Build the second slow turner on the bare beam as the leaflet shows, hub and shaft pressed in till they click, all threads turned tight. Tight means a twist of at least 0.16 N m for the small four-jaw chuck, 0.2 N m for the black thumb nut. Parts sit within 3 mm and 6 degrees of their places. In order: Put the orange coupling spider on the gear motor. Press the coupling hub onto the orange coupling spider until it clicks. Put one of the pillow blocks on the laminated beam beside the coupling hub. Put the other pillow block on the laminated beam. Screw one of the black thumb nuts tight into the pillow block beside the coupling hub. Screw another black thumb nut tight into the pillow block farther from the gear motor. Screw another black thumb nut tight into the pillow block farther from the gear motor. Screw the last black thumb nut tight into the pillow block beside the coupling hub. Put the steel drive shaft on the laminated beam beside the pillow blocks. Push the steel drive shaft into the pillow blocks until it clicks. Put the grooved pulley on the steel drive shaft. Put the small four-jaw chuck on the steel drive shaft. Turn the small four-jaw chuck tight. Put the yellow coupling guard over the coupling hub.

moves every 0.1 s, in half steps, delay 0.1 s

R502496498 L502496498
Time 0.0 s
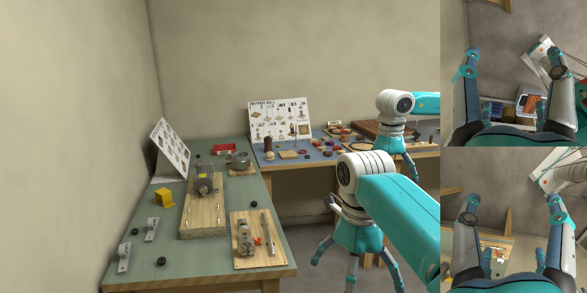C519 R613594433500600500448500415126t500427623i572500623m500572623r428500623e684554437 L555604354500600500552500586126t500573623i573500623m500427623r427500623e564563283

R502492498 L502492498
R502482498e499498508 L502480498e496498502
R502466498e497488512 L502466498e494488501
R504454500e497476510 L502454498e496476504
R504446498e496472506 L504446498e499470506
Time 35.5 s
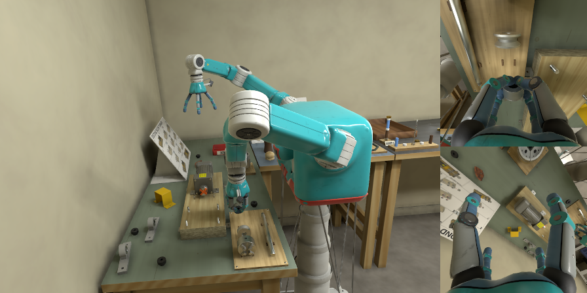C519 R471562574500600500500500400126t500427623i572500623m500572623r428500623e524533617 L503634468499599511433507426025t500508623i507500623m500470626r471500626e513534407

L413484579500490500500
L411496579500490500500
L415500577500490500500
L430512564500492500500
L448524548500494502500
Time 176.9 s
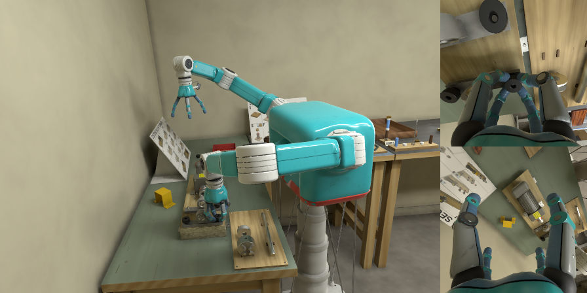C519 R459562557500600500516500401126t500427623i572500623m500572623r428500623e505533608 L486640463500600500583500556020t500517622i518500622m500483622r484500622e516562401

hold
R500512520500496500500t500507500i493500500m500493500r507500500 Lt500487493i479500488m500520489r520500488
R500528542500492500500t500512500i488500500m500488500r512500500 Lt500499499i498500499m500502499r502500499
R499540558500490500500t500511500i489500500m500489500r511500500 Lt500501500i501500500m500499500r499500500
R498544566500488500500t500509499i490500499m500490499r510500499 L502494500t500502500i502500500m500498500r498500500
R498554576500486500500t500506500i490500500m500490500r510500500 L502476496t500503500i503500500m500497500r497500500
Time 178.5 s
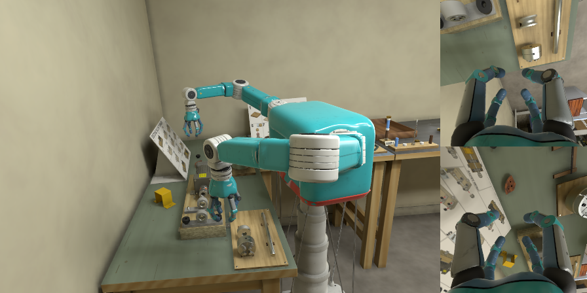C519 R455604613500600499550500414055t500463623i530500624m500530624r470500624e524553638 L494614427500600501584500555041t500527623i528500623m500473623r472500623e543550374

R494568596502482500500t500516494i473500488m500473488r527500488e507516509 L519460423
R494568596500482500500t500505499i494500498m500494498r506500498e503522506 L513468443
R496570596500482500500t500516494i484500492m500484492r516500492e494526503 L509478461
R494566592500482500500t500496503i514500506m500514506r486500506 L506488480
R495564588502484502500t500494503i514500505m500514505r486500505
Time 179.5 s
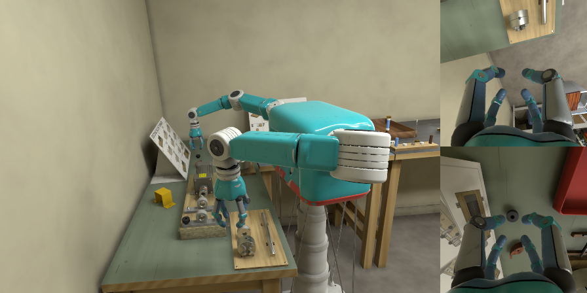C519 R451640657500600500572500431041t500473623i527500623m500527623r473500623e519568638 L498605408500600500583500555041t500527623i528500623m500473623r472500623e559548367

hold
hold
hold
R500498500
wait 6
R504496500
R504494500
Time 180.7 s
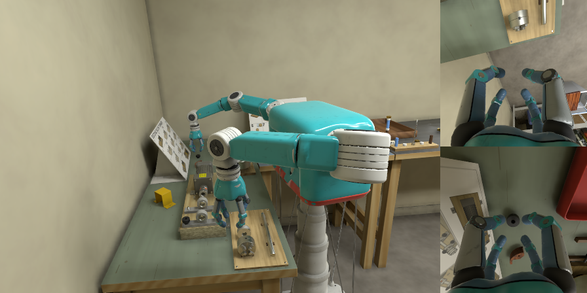C519 R451642657500600500572500431042t500472623i527500623m500527623r473500623e519569638 L498605408500600500583500555041t500527623i528500623m500473623r472500623e559548367

hold
hold
hold
R500512498
R498528496500498500500
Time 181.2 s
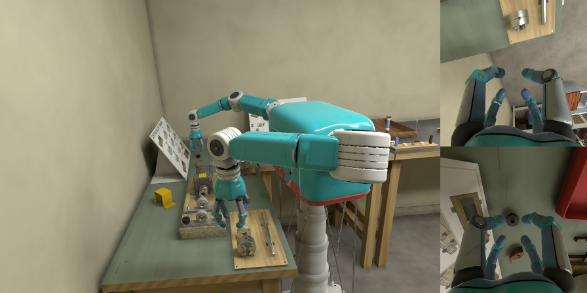C519 R452642657500600500572500431042t500473623i527500623m500527623r473500623e519569638 L498605408500600500583500555041t500527623i528500623m500473623r472500623e559548367

R498538498
R500536500
R502530500
R502520498
hold
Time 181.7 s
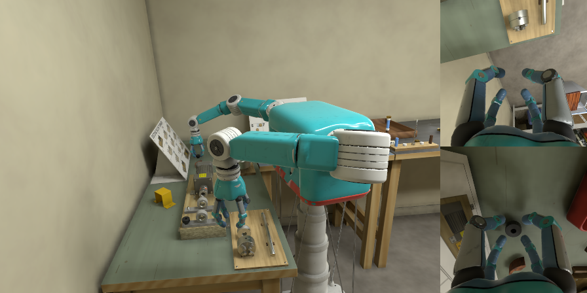C519 R451651657500600500573500431042t500473623i527500623m500527623r473500623e517574637 L498605408500600500583500555041t500527623i528500623m500473623r472500623e559548367

R500500500
hold
hold
Rt500504500i496500500m500496500r504500500
Rt500512500i488500500m500488500r512500500
Rt500512500
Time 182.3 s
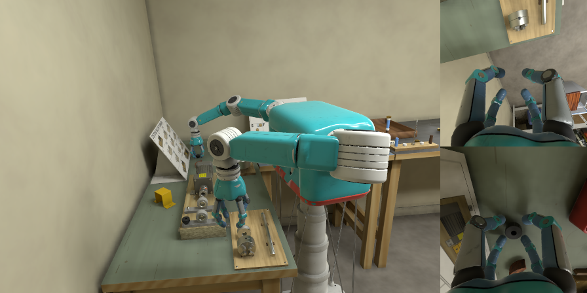C519 R451652657500600500573500431040t500473623i527500623m500527623r473500623e517575637 L498605408500600500583500555041t500527623i528500623m500473623r472500623e559548367

R502498500t500503499i497500499m500497499r503500499
Rt500506496i490500495m500490495r510500495
Rt500513493i482500490m500481490r519500490
Rt500516492i477500488m500476487r523500487
Ri479500488
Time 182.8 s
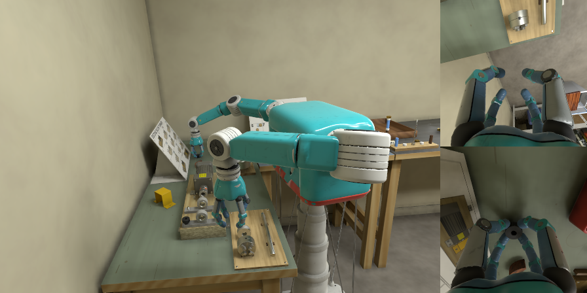C519 R451653657500600500573500431023t500483622i518500622m500518622r482500622e517575637 L498605408500600500583500555041t500527623i528500623m500473623r472500623e559548367

Rm500478488r522500488
hold
hold
R502474500
R500450500
R500424500
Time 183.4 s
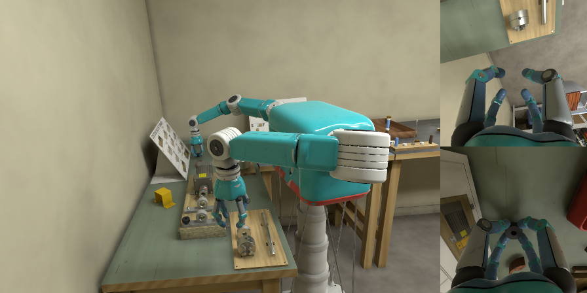C519 R451649657500600500573500431022t500483622i517500622m500518622r482500622e517574637 L498605408500600500583500555041t500527623i528500623m500473623r472500623e559548367

R500406496
R501390486
R503388466
R504412432
R504442402
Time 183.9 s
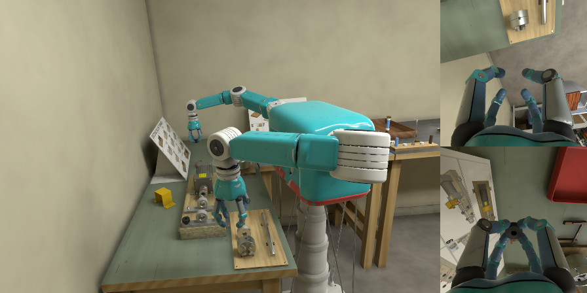C519 R451624651499600500573500431022t500483622i517500622m500518622r482500622e522562639 L498605408500600500583500555041t500527623i528500623m500473623r472500623e559548367

R504470384
R504488378e493482491
R505498376
R505498376
R505498376
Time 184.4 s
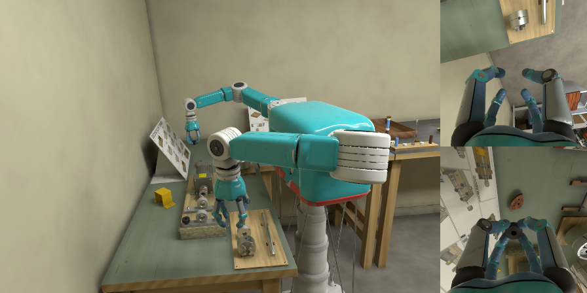C519 R452619620500600501573500431022t500483622i517500622m500518622r482500622e523556638 L498605407500600500583500555041t500527623i528500623m500473623r472500623e559548367

R505498374
R505498374
R505498376
R505498376
R505496376e446496445
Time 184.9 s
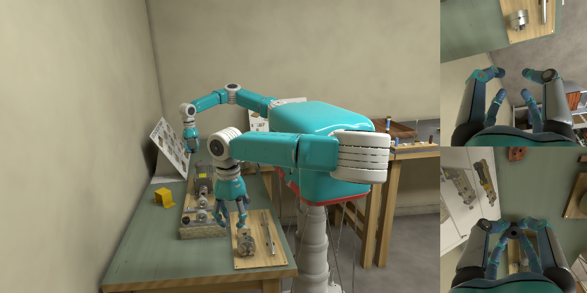C519 R453619589500600501573500431022t500483622i517500622m500518622r482500622e512557630 L498605407500600500583500555041t500527623i528500623m500473623r472500623e559548367

R505496376e447492437
R507498374
R507500376
R505496376
R505496376
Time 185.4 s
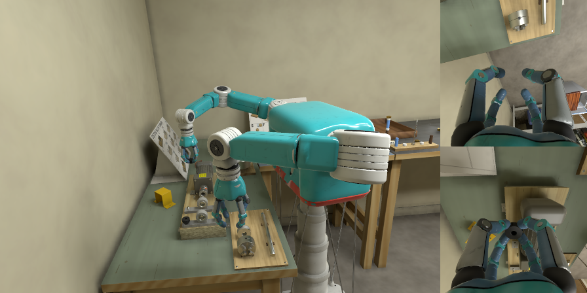C519 R454619552500600501573500431022t500483622i517500622m500518622r482500622e498556613 L498605408500600500583500555041t500527623i528500623m500473623r472500623e559548367

R505496376
R507498376498500502500
R507498376
R507498376
R507498376
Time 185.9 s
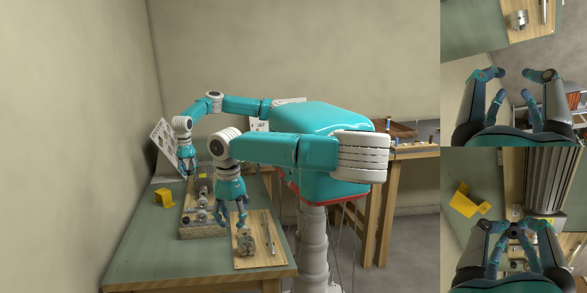C519 R455619522500600500573500431022t500483622i517500622m500518622r482500622e487558587 L498605408500600500583500555041t500527623i528500623m500473623r472500623e559548367

R504500378
R506506382
R506520400
R504536426
R502540458
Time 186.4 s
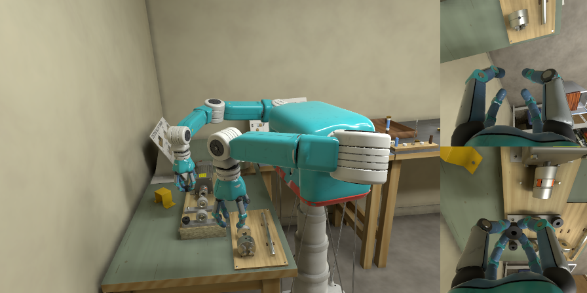C519 R457622488500600500573500431022t500483622i517500622m500518622r482500622e488562556 L498605407500600500583500555041t500527623i528500623m500473623r472500623e559548367

R501534484
R502518496
hold
hold
hold
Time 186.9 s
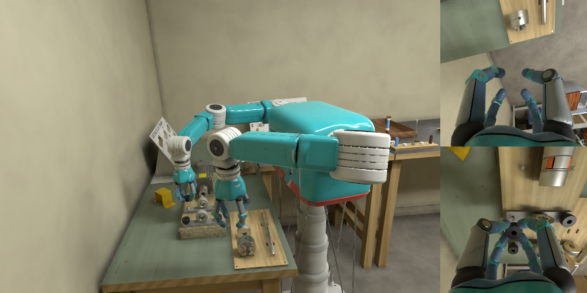C519 R457629484500600500573500431022t500483622i517500622m500518622r482500622e489567549 L498605407500600500583500555041t500527623i528500623m500473623r472500623e559548367

hold
hold
hold
R500502502
R500512502i480499489m499478488r522499488
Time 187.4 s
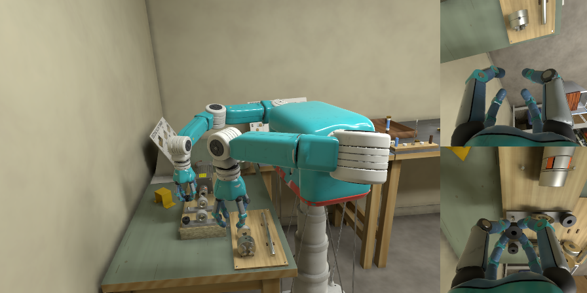C519 R457628484500600500573500431022t500483622i517500622m500518622r482500622e489567549 L498605407500600500583500555041t500527623i528500623m500473623r472500623e559548367

R500516502
R500516502
R500512502
R502510502
R502508500
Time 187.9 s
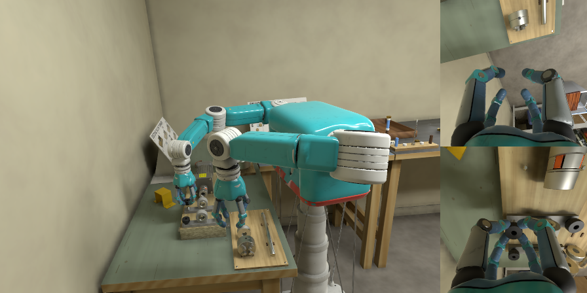C519 R456633485500600500573500431022t500483622i517500622m500518622r482500622e489569549 L498605407500600500583500555041t500527623i528500623m500473623r472500623e559548367

R502506500
R502504500
R502502500
R502502500
R502502500
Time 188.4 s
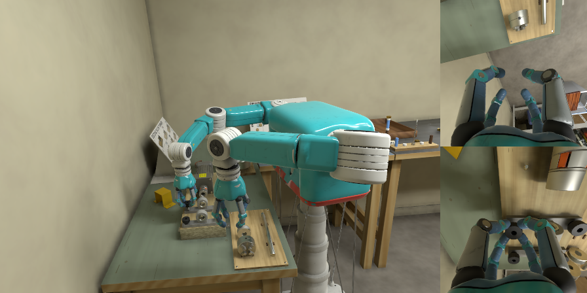C519 R456635485500600500573500431022t500483622i517500622m500518622r482500622e489571549 L498605408500600500583500555041t500527623i528500623m500473623r472500623e559548367

R502504500
hold
hold
R502502500
R502500500
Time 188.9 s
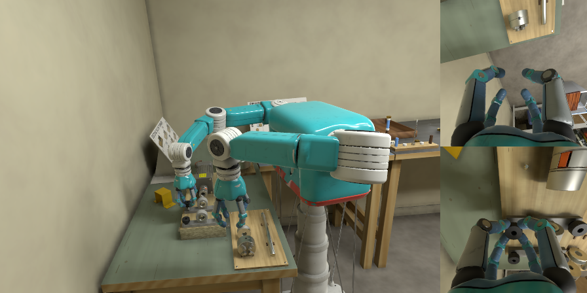C519 R456635485499600500573500431022t500483622i517500622m500518622r483500622e489571549 L498605408500600500583500555041t500527623i528500623m500473623r472500623e559548367

hold
hold
hold
hold
R500500502
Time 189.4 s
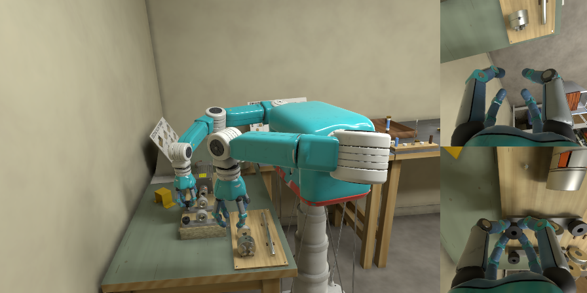C519 R456635485499600500573500431022t500483622i517500622m500518622r482500622e489571549 L498605408500600500583500555041t500527623i528500623m500473623r472500623e559548367

hold
R502500500
hold
Rt500515492i480499489m499478488r521499488
R502502500i480499489m499478488r521499488
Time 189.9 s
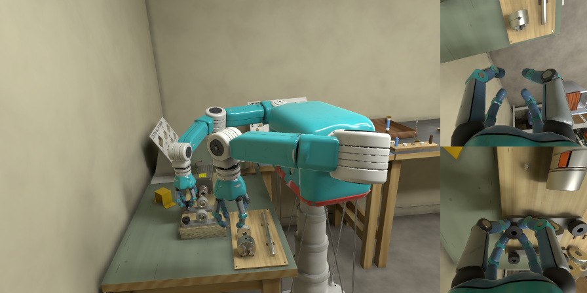C519 R456635485500600500573500431022t500483622i517500622m500518622r482500622e489571549 L498605408500600500583500555041t500527623i528500623m500473623r472500623e559548367

Ri480499489m499478488r521499488
R502500502i480499489m499478488r521499488
Ri480499489m499478488r521499488
Ri480499489m499478488r521499488
R502502500i480499489m499478488r521499488
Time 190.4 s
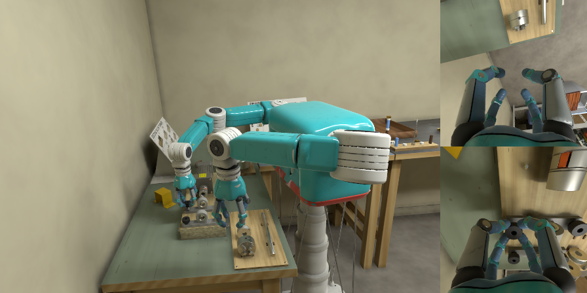C519 R456635485499600500573500431022t500483622i517500622m500518622r482500622e489571549 L498605407500600500583500555041t500527623i528500623m500473623r472500623e559548367

Ri480499489m499478487r521499488
Ri480499489m499478488r521499488
Ri480499489m499478488r521499488
Ri480499489m499478488r521499488
Ri480499489m499478488r521499488
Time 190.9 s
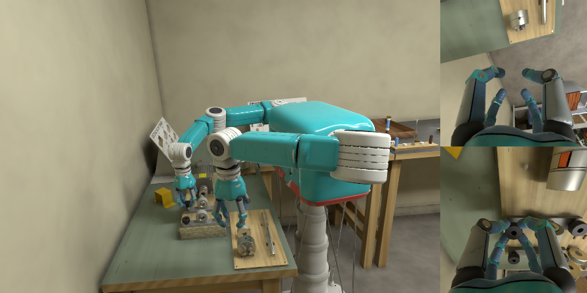C519 R456635485499600500573500431021t500483622i517500622m500518622r483500622e489571549 L498605408500600500583500555041t500527623i528500623m500473623r472500623e559548367

Ri480499489m499478488r521499488
Ri480498489m499478488r521499488
Ri480498489m499478488r521498488
Ri480498489m499478488r521498488
Ri480498489m499478488r521498488
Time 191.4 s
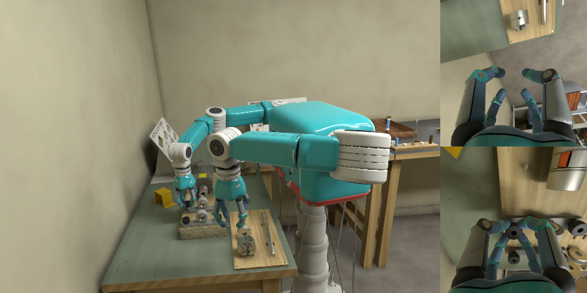C519 R456635485499600500573500431021t500483622i517500622m500518622r483500622e489571549 L498605408500600500583500555041t500527623i528500623m500473623r472500623e559548367

Ri480498489m499478488r521498488
Ri480498489m499478488r521498488
Ri480498489m499478488r521498488
Ri480498489m499478488r521498488
Ri480498489m499478488r521498488
Ri480498489m499478488r521498488
Ri480498489m499478488r521498488
Ri480498489m499478488r521498488
R502498500i480498489m499478488r521498488
Ri480498489m499478488r521498488
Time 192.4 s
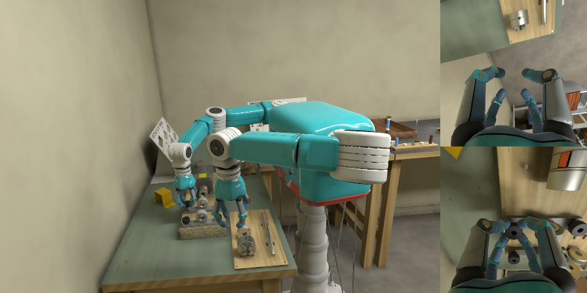C519 R456635485499600500573500431021t500483622i517500622m500518622r483500622e489571549 L498605408500600500583500555041t500527623i528500623m500473623r472500623e559548367

R504498500i480498489m499478488r521498488
R502496500i480498490m499478488r521498489
R498494500i480498490m499478488r521498489
Ri480498489m499478488r521498488
R502494502i480498489m499478488r521498488
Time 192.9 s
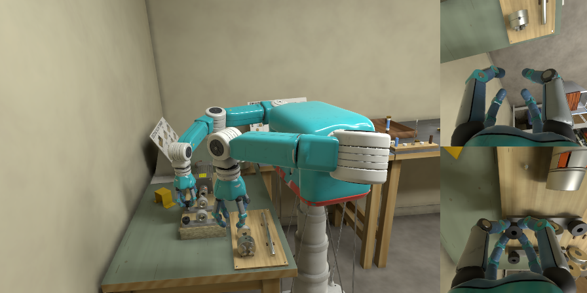C519 R456635485500600500573500431022t500483622i517500622m500518622r482500622e489571549 L498605408500600500583500555041t500527623i528500623m500473623r472500623e559548367

Ri480498489m499478488r521498488
R502498502i480498489m499478488r521498488
Ri480498489m499478488r521498488
R502502502i480498489m499478488r521498488
Ri480498489m499478488r521498488
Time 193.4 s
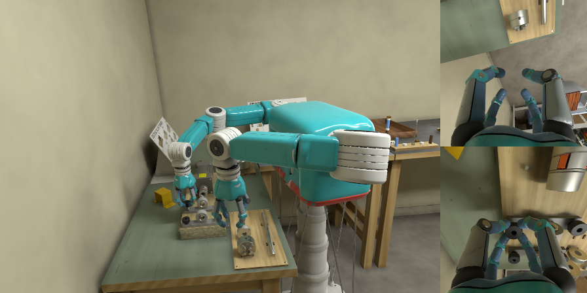C519 R456635485500600500573500431022t500483622i517500622m500518622r482500622e489570549 L498605408500600500583500555041t500527623i528500623m500473623r472500623e559548367

R502500500i480498489m499478488r521498488
R502502500i480498489m499478488r521498488
Ri480498489m499478488r521498488
Ri480498489m499478488r521498489
R504498500i480498489m499478488r521498489
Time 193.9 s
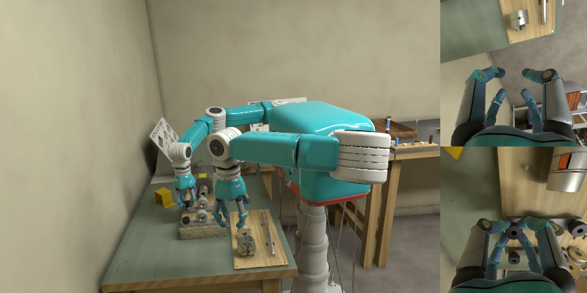C519 R456635485499600500573500431022t500483622i517500622m500518622r483500622e488571549 L498605408500600500583500555041t500527623i528500623m500473623r472500623e559548367

R506496499i480498489m499478488r521498489
R504498498i480498489m499478488r521498488
R504496498i480498489m499478488r521498488
Ri480498489m499478488r521498488
R502496498i480498489m499478488r521498488
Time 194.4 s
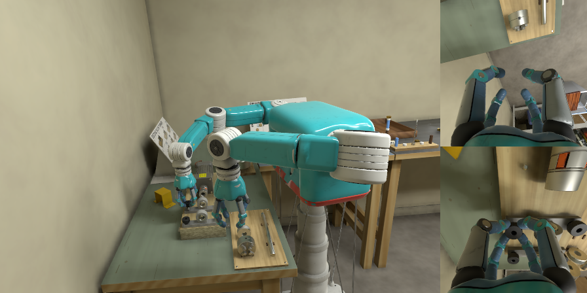C519 R457635485500600500573500431022t500483622i517500622m500518622r482500622e489570549 L498605408500600500583500555041t500527623i528500623m500473623r472500623e559548367

R500498498i480498489m499478488r521498488
R502500500i480498489m499478488r521498488
R502502500i480498489m499478488r521498488
Ri480498489m499478488r521498488
R502502502i480498489m499478488r521498488
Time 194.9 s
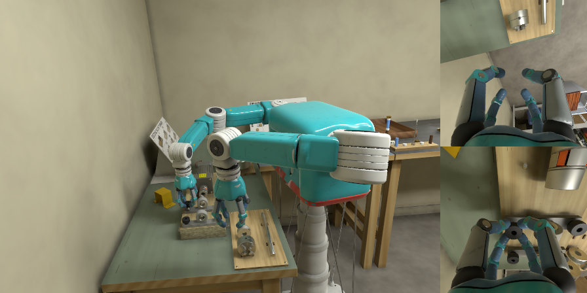C519 R457635484500600500573500431022t500483622i517500622m500518622r482500622e489571549 L498605407500600500583500555041t500527623i528500623m500473623r472500623e559548367

R502504502i480498489m499478488r521498489
Ri480498489m499478488r521498489
Ri480498489m499478488r521498489
Ri480498489m499478488r521498489
Ri479498489m499478488r521498489
R502500502i479498489m499478488r521498489
Ri479498489m499478488r521498489
Ri480498489m499478488r521498489
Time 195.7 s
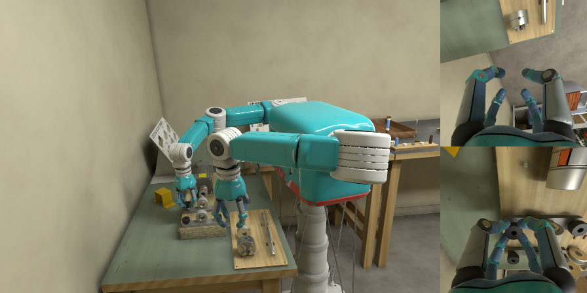C519 R456635484499600499573500431022t500483622i517500622m500518622r482500622e489571549 L498605407500600500583500555041t500527623i528500623m500473623r472500623e559548367

Ri480498489m499478488r521498489
R502498502i480498489m499478488r521498489
R504498502i480498489m499478488r521498489
Ri480498489m499478488r521498489
R502496500i480498489m499478488r521498488
Ri480498489m499478488r521498488
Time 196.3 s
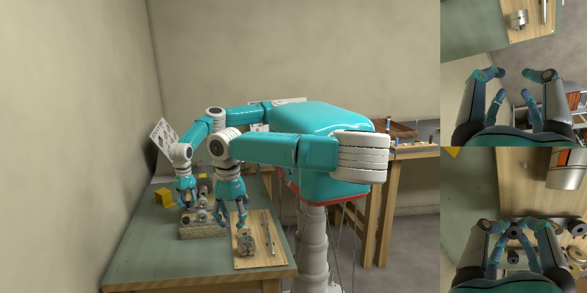C519 R457635484499600500573500431022t500483622i517500622m500518622r482500622e489571549 L498605407500600500583500555041t500527623i528500623m500473623r472500623e559548367

Ri479497489m499478488r521498489
R502498502i479497489m499478488r521497489
R502500502i479497488m499478488r521497488
R502502500i480497488m499478488r521497488
Ri480497488m499478488r521497488
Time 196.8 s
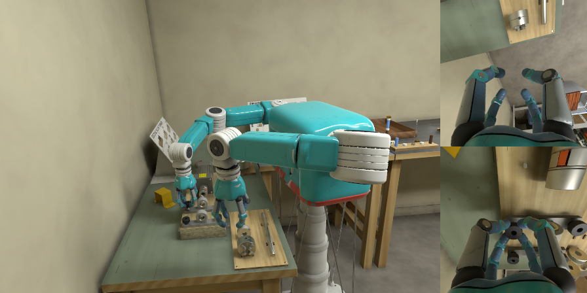C519 R457635484499600500573500431022t500483622i517500622m500518622r482500622e489571549 L498605407500600500583500555041t500527623i528500623m500473623r472500623e559548367

Ri480497489m499478488r521497489
R502500500i480497489m499478488r521497489
R500498500i480497489m499478488r521497489
Ri480497489m499478488r521497489
R500496502i480497489m499478488r521497488
R500494504i480497489m499478488r522497488
R502494502i480497489m499478488r522497488
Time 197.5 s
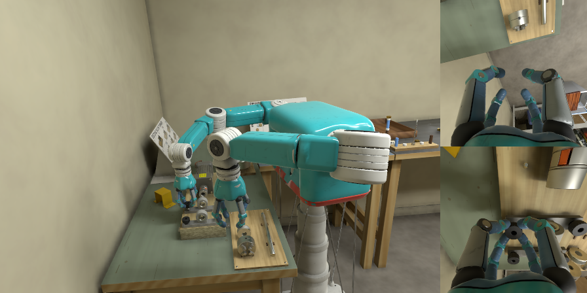C519 R456635484500600500573500431022t500483622i517500622m500518622r482500622e489571549 L498605407500600500583500555041t500527623i528500623m500473623r472500623e559548367

R502498500i480497489m499478488r522497488
Ri480497489m498478488r522497488
R502502498i480497489m498478488r522497488
R502502500i480497489m498478488r522497488
Ri480497489m498478488r522497488
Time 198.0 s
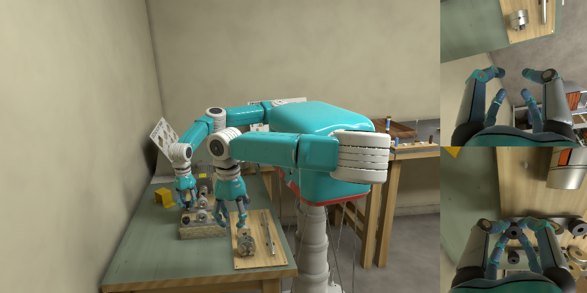C519 R456635484500600500573500431022t500483622i517500622m500518622r482500622e489571548 L498605407500600500583500555041t500527623i528500623m500473623r472500623e559548367

R502498500i480497489m498478488r522497488
R502500500i480497489m498478488r522497488
R502502500i480497489m498478488r522497488
R502502502i480497489m498478488r522497488
R502500502i480497489m498478488r522497488
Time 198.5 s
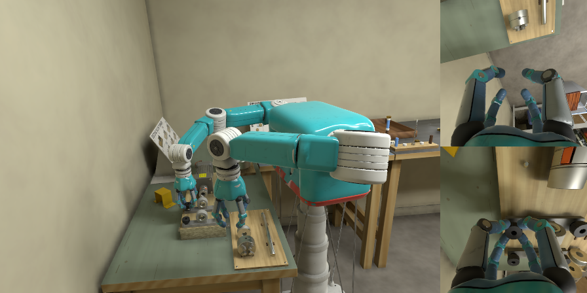C519 R456637484500600500573500431022t500483622i517500622m500518622r482500622e489572548 L498605407500600500583500555041t500527623i528500623m500473623r472500623e559548367

R502500502i480497489m498478488r522497488
R502502500i480497489m498478488r522497488
Ri480497489m498478488r522497488
R502504502i480497489m498478488r522497488
Ri480497489m498478488r522497488
R502502500i480497489m498478488r522497488
Ri480497489m498478488r522497488
R502500500i480497489m498478488r522497488
R502498500i480497489m498478488r522497488
Ri480497489m498478488r522497488
Ri480497489m498478488r522497488
Ri480497489m498478488r522497488
Ri480497489m498478488r522497488
Rt500512494i483498492m498482491r518498491
Rt500505498i493499497m499493497r507499497
Rt500499500i501500500m500501500r499500500
Rt500498500i502500500m500502500r498500500
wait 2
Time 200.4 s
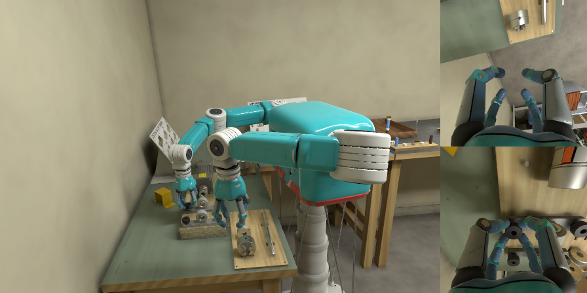C519 R456637484500600500573500431025t500482622i518500623m500520623r481500623e489572548 L498605408500600500583500555041t500527623i528500623m500473623r472500623e559548367

R498498500
R484496501
R468494497500502500500
R479494486m500498499
R504496472i493500498m500494498
